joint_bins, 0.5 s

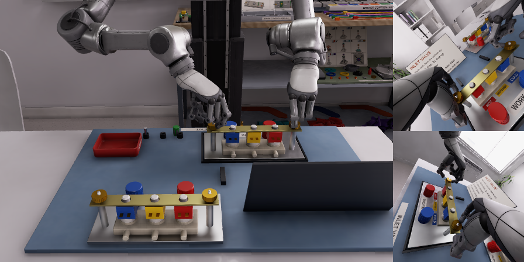R joints 37 36 -59 110 42 -58 14, 569 -40 99, 1 0 -100, 53 85 0, 20, tips 16 28 121, 17 80 124, 7 47 77, -11 44 69. L joints 9 14 -22 117 6 -82 19, 559 183 98, 0 0 -100, -98 19 0, 19, tips 16 -27 122, 17 -78 124, 7 -47 76, -11 -43 69. Torso joints 781. Base. Camera 1364 -43 518, -88 -3 -48, -2 100 -2

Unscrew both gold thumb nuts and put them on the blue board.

137 124 129 112 139 133 120 39 128 128 129 128 129 128 128 128 129 128 128 128 136 121 123 117 122 128 132 42 128 128 128 128 128 128 128 128 129 128 128 128 128 128 128 128
